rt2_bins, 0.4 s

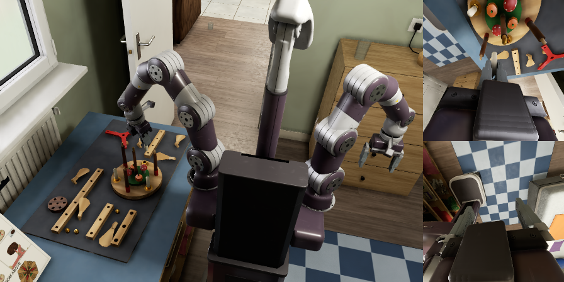R 230 -377 308, 0 0 -100, 0 -100 0, 94. L 240 497 216, 20 -14 -97, 56 83 -1, 12. Base. Camera -796 50 1166, 75 13 -65, 21 -98 5

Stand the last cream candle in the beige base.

0 128 128 128 128 128 128 0 156 146 74 128 128 128 254 128 128 128
